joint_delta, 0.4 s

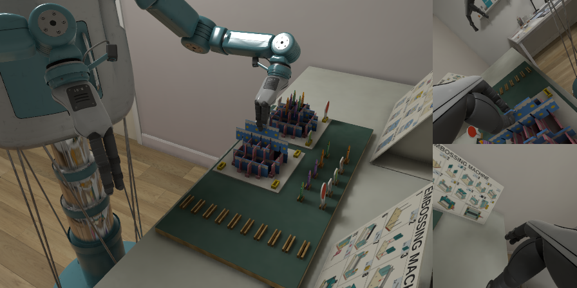R joints 93 12 -93 101 -127 87 -89, 473 19 329, 0 0 -100, 100 0 0, 96, tips 15 -12 123, 21 106 124, 4 106 125. L joints -21 39 39 92 89 -87 -79, 268 479 148, 6 -11 -99, -61 79 -13, 0, tips 15 -39 123, 17 -52 125, 7 -44 64. Torso joints 457. Base. Camera 1008 -53 710, -73 38 -56, 48 88 -3

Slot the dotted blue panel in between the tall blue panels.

R500500500500500500500500 L506495489485494508485500t501494498i501507498m500500500
